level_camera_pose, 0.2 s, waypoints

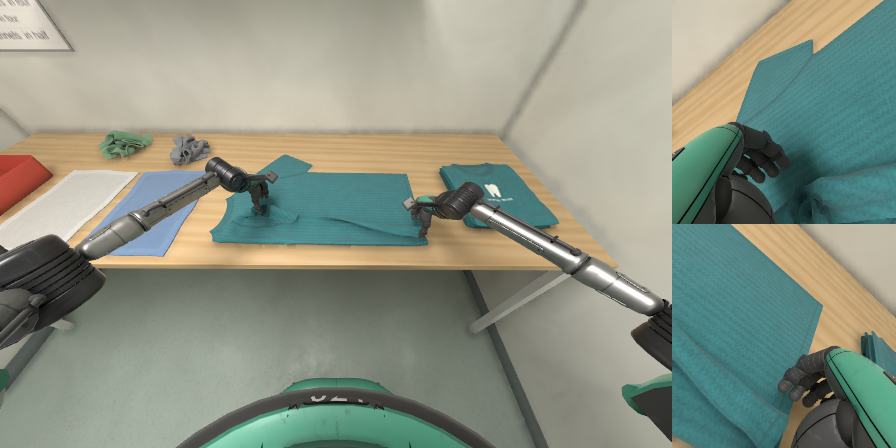R 250 515 444, 1 100 -1, 1 1 100, 56, tips 15 11 125, 21 82 125, 4 82 125, -12 82 122, -27 84 109. L -244 512 540, 1 100 1, 0 1 -100, 55, tips 15 -12 124, 21 -82 125, 4 -82 126, -12 -83 121, -28 -85 110. Base. Head 0 46. Camera 1371, 0 76 66, 100 0 0
R562629361501600499501501600056t500500500i500500500m500500500r500500500l500500500 L439628385501600501500501400055t500500500i500500500m500500500r500500500l500500500 B500500500 E500500

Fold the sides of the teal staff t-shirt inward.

R562629361501600504501496600056t500499500 L440628384501600505500505400055t500501501i500501501
